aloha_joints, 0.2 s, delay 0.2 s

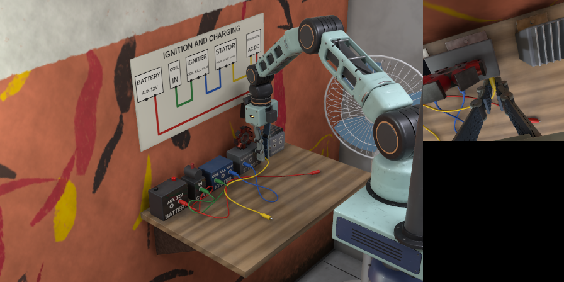R joints 22 64 4 66 -5 53 -17, 609 -213 53, -4 0 -100, 0 -100 0, 10. Torso joints 412. Base. Camera -481 1093 986, 63 -62 -46, -72 -70 -5
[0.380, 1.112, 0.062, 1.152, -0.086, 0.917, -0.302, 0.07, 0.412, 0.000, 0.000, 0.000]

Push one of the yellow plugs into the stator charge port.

[0.373, 1.132, 0.066, 1.102, -0.082, 0.910, -0.299, 0.00, 0.412, 0.000, 0.000, 0.000]
